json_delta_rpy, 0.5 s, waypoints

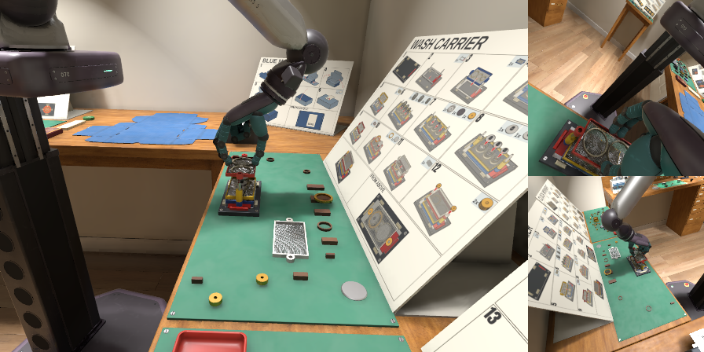R 514 6 976, -1 -2 -100, -98 -19 2, 40, tips 14 20 124, 24 74 125, 7 77 125, -11 43 57, -22 42 51. Base. Camera 690 -547 1186, -21 89 -39, 97 24 3

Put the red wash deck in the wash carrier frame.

{"arm": {"position": {"x": -0.2, "y": -0.6, "z": -15.6}, "grip": 0.26, "thumb": {"thumb_x": 1.4, "thumb_y": 11.9, "thumb_z": -2.6}, "index": {"index_x": -0.4, "index_y": -3.9, "index_z": -0.6}, "middle": {"middle_x": -0.4, "middle_y": -7.1, "middle_z": -1.8}, "ring": {"ring_x": 0.0, "ring_y": -0.1, "ring_z": 0.5}, "little": {"little_x": 0.4, "little_y": 0.0, "little_z": -0.2}}, "base": {"forward": -0.2, "left": 0.0, "turn_left": 0.0}}
